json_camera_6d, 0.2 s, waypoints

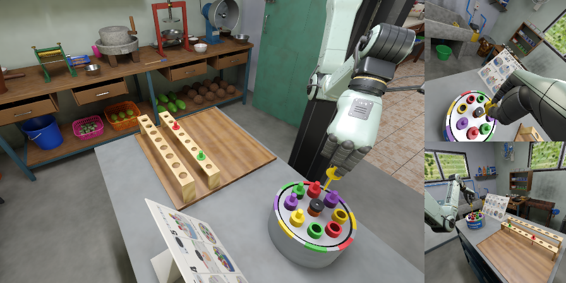R 295 57 492, 0 75 66, -55 55 -63, 0, tips 19 44 148, 21 71 150, 8 54 76, -13 52 67. Camera 648, 0 -76 -65
{"arm": {"position": [0.295, 0.057, 0.492], "rotation": [0.838, 0.359, -0.411, -0.546, 0.554, -0.629], "gripper": 0.000, "thumb": [0.019, 0.044, 0.148], "index": [0.021, 0.071, 0.150], "middle": [0.008, 0.054, 0.076], "ring": [-0.013, 0.052, 0.067]}}

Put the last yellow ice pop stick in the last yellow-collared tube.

{"arm": {"position": [0.341, 0.106, 0.487], "rotation": [0.847, 0.341, -0.408, -0.531, 0.557, -0.638], "gripper": 0.001, "thumb": [0.020, 0.053, 0.145], "index": [0.022, 0.062, 0.147], "middle": [0.008, 0.054, 0.076], "ring": [-0.013, 0.052, 0.067]}}
